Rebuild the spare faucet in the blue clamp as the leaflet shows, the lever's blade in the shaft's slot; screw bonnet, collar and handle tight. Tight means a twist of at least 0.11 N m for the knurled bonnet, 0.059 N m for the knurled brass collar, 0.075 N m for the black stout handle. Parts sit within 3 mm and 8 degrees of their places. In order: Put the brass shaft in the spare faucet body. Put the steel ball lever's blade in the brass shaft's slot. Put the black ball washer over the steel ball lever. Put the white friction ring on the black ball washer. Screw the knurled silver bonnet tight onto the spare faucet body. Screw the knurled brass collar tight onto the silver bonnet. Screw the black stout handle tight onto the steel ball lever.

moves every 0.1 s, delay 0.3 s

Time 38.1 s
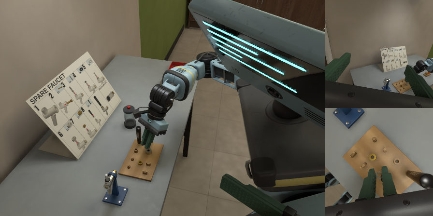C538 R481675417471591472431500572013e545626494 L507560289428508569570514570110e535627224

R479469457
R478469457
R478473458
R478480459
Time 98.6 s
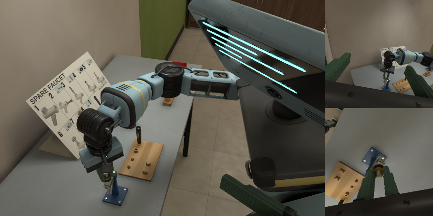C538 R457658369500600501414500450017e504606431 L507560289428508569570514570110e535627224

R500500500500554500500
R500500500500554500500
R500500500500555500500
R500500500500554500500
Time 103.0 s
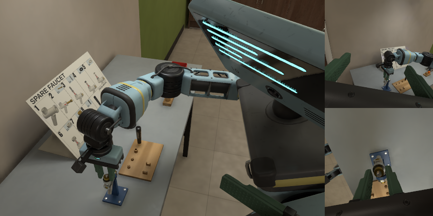C538 R457658369500600501401500514026e504607431 L507560289428508569570514570110e535627224

R500500500500446500500
R500500500500446500500
R500500500500445500500
R500500500500446500500
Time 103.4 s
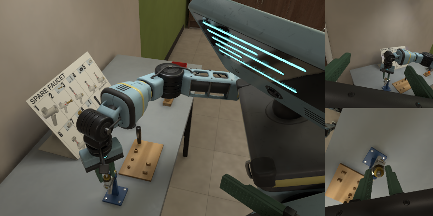C538 R457658369500600501421501438026e504607431 L507560289428508569570514570110e535627224

R500500500500446500500
R500500500500446499500
R500500500500446499500
R500500500500450500500
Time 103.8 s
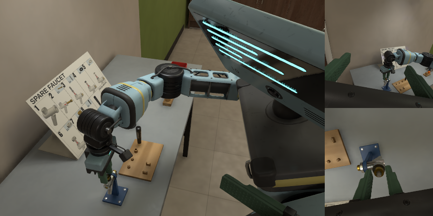C538 R457658369500600500490500400026e504607431 L507560289428508569570514570110e535627224

R500500500500468500500
R500500500500488500500
hold
R500500500500500500493
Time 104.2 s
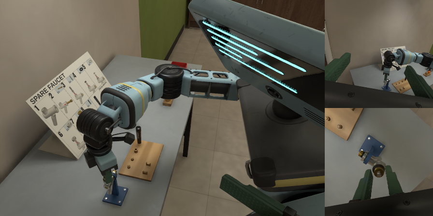C538 R457658369500600500560500420026e504608431 L507560289428508569570514570110e535627224

hold
hold
R499500500500501500493
hold
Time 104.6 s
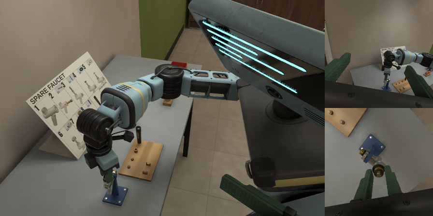C538 R457658369501600500564500423019e504608431 L507560289428508569570514570110e535627224

hold
R500500500500503501500
R500500500500522501493
R500500500500543500504
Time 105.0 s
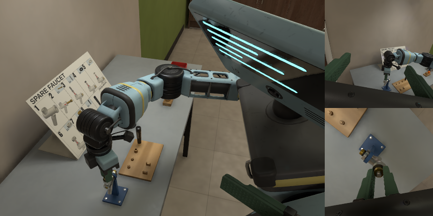C538 R457658369501600500564500423018e504608431 L508560289428508569570514570110e535627224

R499500500500553500500
R499500500500554500500
R499500500500554500500
R499500500500554500500e500496500
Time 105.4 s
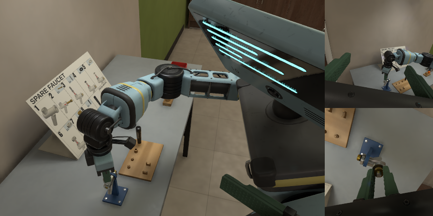C538 R457658369500600500526500404017e504608431 L508560289428508569570514570110e535627224

R500500500500554500500
R500500501500555500500
R500500501500554500500
R500500501501554500500
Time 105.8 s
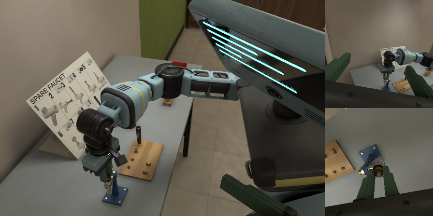C538 R457658369501600500449500414017e504607431 L508560289428508569570514570110e535627224

R500500501501555500500
R500500501500555500500
R500500501500554500500
R500500501501554500500
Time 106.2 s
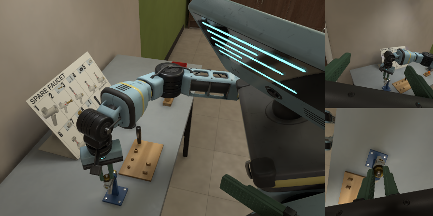C538 R457658369501600500403501477017e504607431 L507560289428508569570514570110e535627224

R500500501501554500500
R500500501500555500500
R500500501500554500500
R500500501500554500500
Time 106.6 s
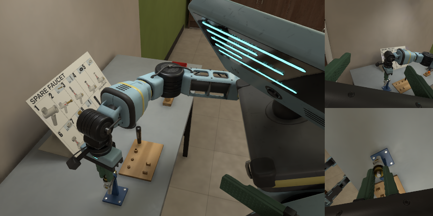C538 R457658369500600500416500555017e504606431 L507560289428508569570514570110e535627224

R500500500501554500500
R500500500501555500500
R500500500500555500500
R500500500500554500500e501495501
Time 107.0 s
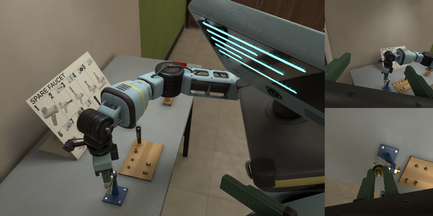C538 R457658369500600500482500598017e504606431 L507560289428508569570514570110e535627224

R500500500500554500500
R500500500500554500500
R500500500500554500500
R500500500500554500500
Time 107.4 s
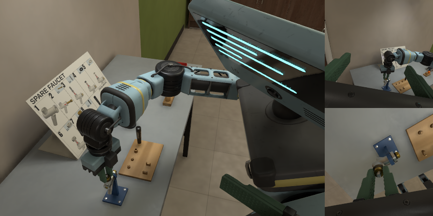C538 R457658369500600500559500581017e504605431 L507560289428508569570514570110e535627224

R500500500500555500500
R500500500500551500500
R500500500500531500500
R500500500500512500500
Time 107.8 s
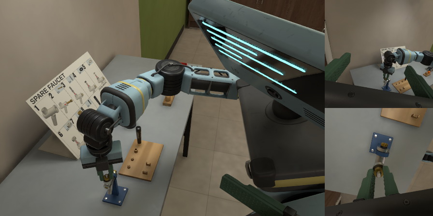C538 R457658369500600500599500513017e504604431 L507560289428508569570514570110e535627224

hold
hold
R500500500500500500514
R500500500500500500509
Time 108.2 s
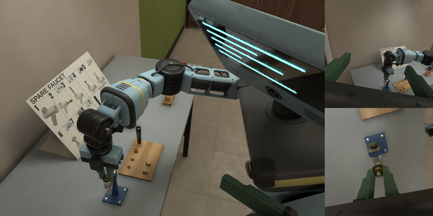C538 R457658369500600500597500475017e504604431 L507560289428508569570514570110e535627224

hold
hold
R500500500500496500500
R500500500500479500500
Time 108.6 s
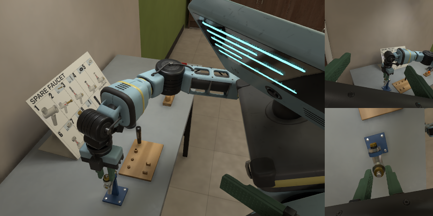C538 R457658369500600500597500475026e504604431 L507560289428508569570514570110e535627224

R500500500500460500500
R500500500500451500500
R500500500500450500500
R500500500500450500500
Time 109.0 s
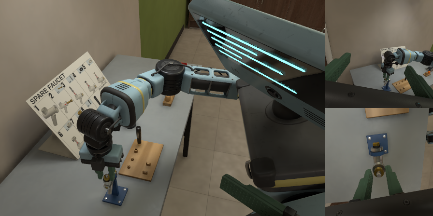C538 R457658369500600500600500496026e504604431 L507560289428508569570514570110e535627224

R500500500500449500500
R500500500500449500500
R500500500500450500500
R500501500500450500500
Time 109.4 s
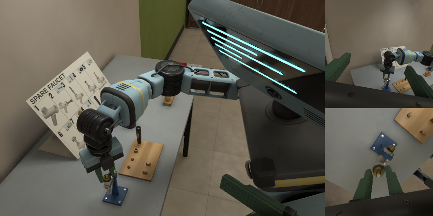C538 R457658369500600500576499565026e504605431 L507560289428508569570514570110e535627224

R500501500500450500500
R500500500500449500500
R500500500500449500500
R500500500500450500500
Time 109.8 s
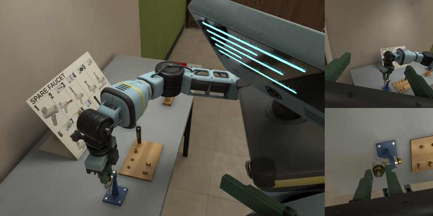C538 R457659369500600500511499599026e504606431 L507560289428508569570514570110e535627224

R500500500500449500500
R500500500500449500500
R500500500500450500500
R500500500500450500500
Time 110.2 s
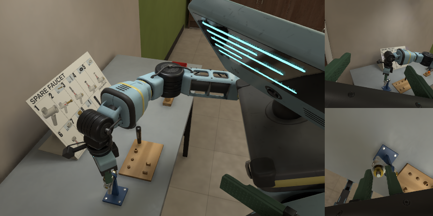C538 R457658369500600501440500580026e504606431 L507560289428508569570514570110e535627224

R500500500500449500500
R500500500500449500500
R500500500500453499500
R500500500500471499500
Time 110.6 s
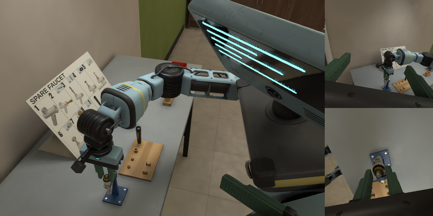C538 R457659369500600501401500517026e504607431 L507560289428508569570514570110e535627224

R500500499500489500500
hold
R500500500500500500493
hold
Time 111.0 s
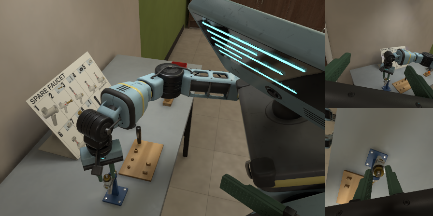C538 R457658369500600501407501463026e503607431 L507560289428508569570514570110e535627224

R500500500500500500493
hold
R500500500500504500500
R500500500500523500500
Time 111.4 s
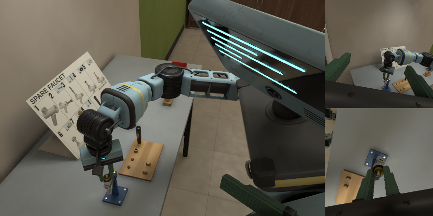C538 R457658369500600501407500463018e503607431 L507560289428508569570514570110e535627224

R500500500500544500493
R500500500500554500504
R500500500500555500500
R500500500500555500500e501495501
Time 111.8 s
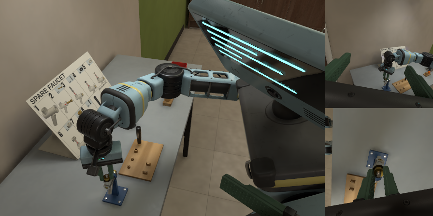C538 R457658369500600501401500485017e503607431 L507560289428508569570514570110e535627224

R500500500500556500500
R500500500500556500500
R500500500500556500500
R500500500500555500500
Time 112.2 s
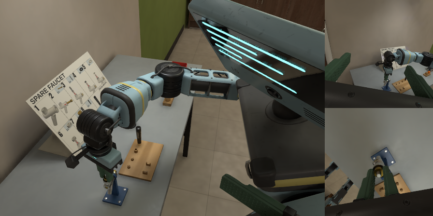C538 R457659369501600500422500562017e504606431 L508560289428508569570514570110e535627224

R500500500500555500500
R500500500501556500500
R500500500501556500500
R500500500500556500500
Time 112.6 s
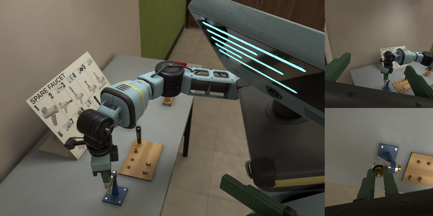C538 R457659369501600500493500600017e504606431 L507560289428508569570514570110e535627224

R500500500500552500500
R500500500500533500500
R500500500500513500504
hold
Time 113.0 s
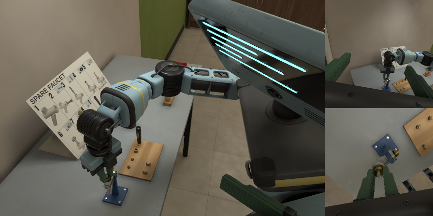C538 R457659369500600500568500573018e504605431 L507560289428508569570514570110e535627224

hold
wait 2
R500500500500512500500
R500500500500521500500
R500500500500516500500
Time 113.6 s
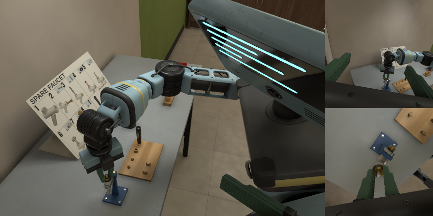C538 R457659369500600500581499558018e504605431 L507560289428508569570514570110e535627224

hold
hold
R500500500500512500500
R500500500500522500500
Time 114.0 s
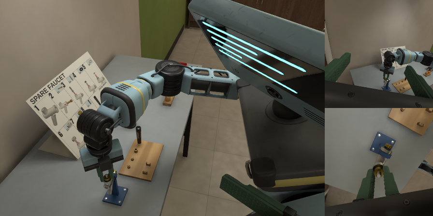C538 R457659369500600500591500541018e504605431 L507560289428508569570514570110e535627224

R500500500500516500500
R500500500500506500500
hold
R500500500500500500504
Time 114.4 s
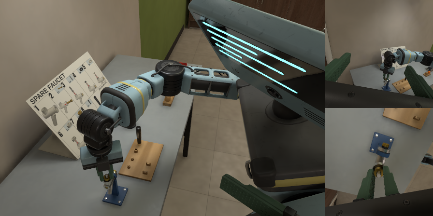C538 R457659369500600500597500525018e504605431 L507560289428508569570514570110e535627224

R500500500500500500515
R500500500500500500513
hold
hold
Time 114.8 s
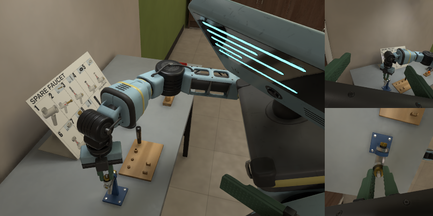C538 R457659369500600500598500521017e504605431 L507560289428508569570514570110e535627224

hold
hold
R500496500500495500505
R500492501500488500500
R500486502500478500500
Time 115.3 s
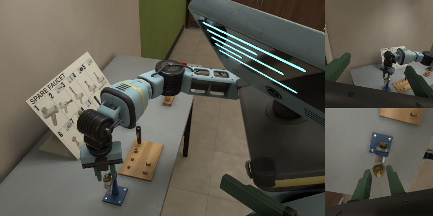C538 R457659369500600500598500521030e504605431 L507560289428508569570514570110e535627224

R501483506500469500500
R504483516500462500500
R507488526500457500500
R510495538500455500500
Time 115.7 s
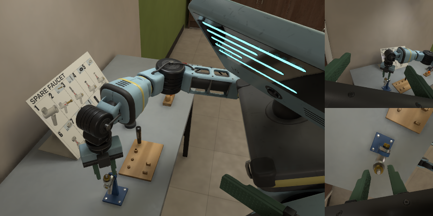C538 R457654370500600500590500543035e504603431 L507560289428508569570514570110e535627224

R512502545500454500500
R513507549500454500500
R513509549500455500500
R513509550500455500500
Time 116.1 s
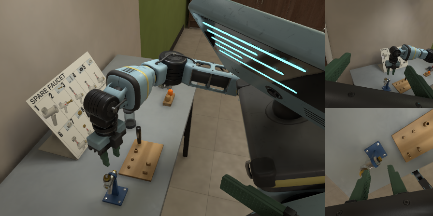C538 R461650383500600500547500588035e506601442 L507560289428508569570514570110e535627224

R513508550500455500500
R514509549500455500500e524504539
R514510549501454499500
R513510547501454500500
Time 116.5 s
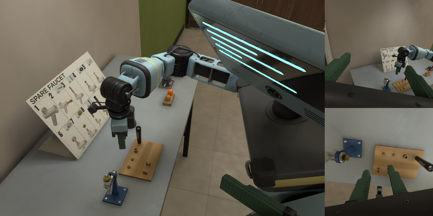C538 R466654404500600500481500598035e513605463 L507560289428508569570514570110e535627224

R512511544500455500500
R510512538500458500500
R507513529500464500500
R504511518500474500500
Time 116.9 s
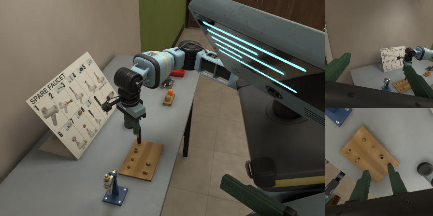C538 R472658425500600500423500564035e524607479 L507560289428508569570514570110e535627225

R502508509501483500500
R501505504501492499500
hold
R500500500500500500500
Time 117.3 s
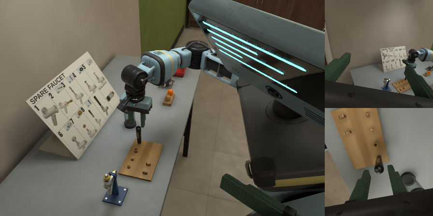C538 R474663436500600499403500523035e533611487 L508560289428508569570514570110e535627225

hold
hold
R500502500
R500506501
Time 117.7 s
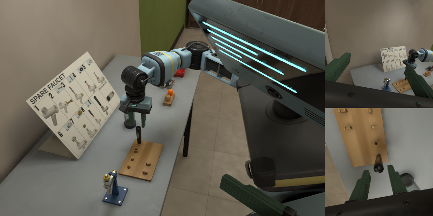C538 R475664436500600500402500518035e533611487 L507560289428508569570514570110e535627224

R501512501
R501517501
R501520500
R500520500e500505500
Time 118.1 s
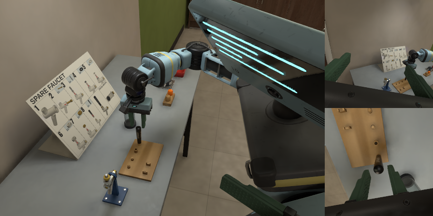C538 R475666436500600500402500518035e533612487 L507560289428508569570514570110e535627224

R500518500
R500516500
R500512500
R500507500
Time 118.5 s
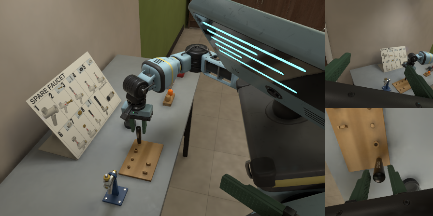C538 R475674437500600500402500518035e533615488 L507560289428508569570514570110e535627224

hold
hold
R500500500500500500494
hold
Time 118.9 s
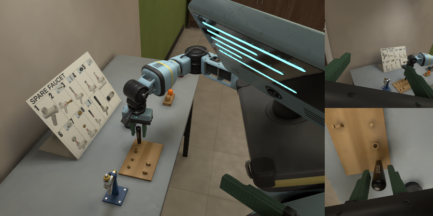C538 R475678437500600500402500518035e533617487 L507560289428508569570514570110e535627224

R500500500500500500494
hold
R500500500500500500494
hold
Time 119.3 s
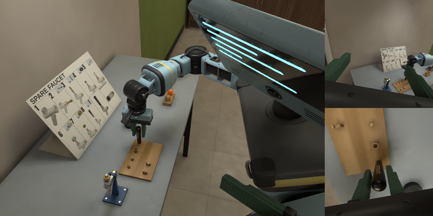C538 R475678437500600500402500518024e533617487 L507560289428508569570514570110e535627224

R500500500500500500494
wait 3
R500497500
R500493499
R499487498500498500500
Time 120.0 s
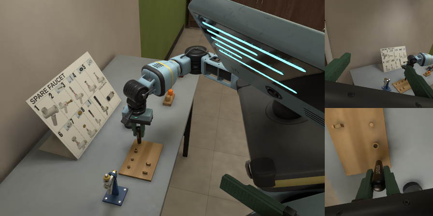C538 R475678437500600500402500518020e533617487 L507560289428508569570514570110e535627224

R498482495500495500500
R496477488500487500500
R494475479500477500500
R492474468500466500500
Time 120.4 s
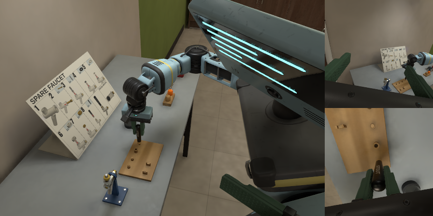C538 R475674436500600500401500516020e533616487 L507560289428508569570514570110e535627224

R490472461500458500500
R489472458500455500500e474484470
R488472457500455500500
R488471457500454500500
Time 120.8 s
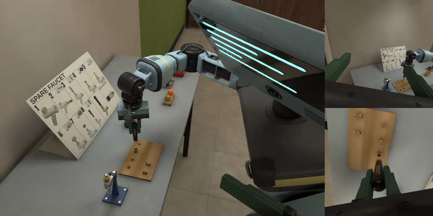C538 R472664425500600500403500476020e527612482 L507560289428508569570514570110e535627224

R488472457500453500500
R488472457500453501500
R489473457500454501500
R489474457500453500500
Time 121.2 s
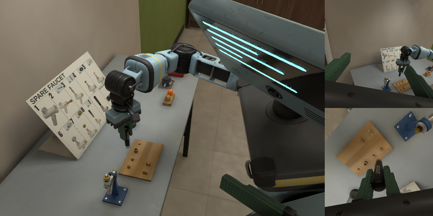C538 R467651407501600500440500420020e517605469 L507560289428508569570514570110e535627224

R489478457500453500500
R488486457500456501500
R489494460500461501500
R491500467500470500500
